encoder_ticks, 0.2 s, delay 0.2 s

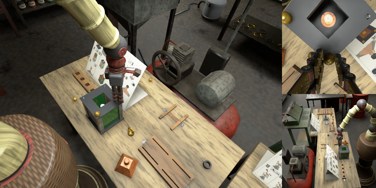R joints 9 8 38 105 -1 29 -134, 483 -76 212, -1 -1 -100, 82 58 -1, 23. Torso joints 351. Camera 139 -424 863, 51 34 -79, 61 -79 6
2155,2136,2476,3247,2039,2381,522,23,351

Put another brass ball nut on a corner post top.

2156,2141,2482,3247,2039,2370,522,18,351
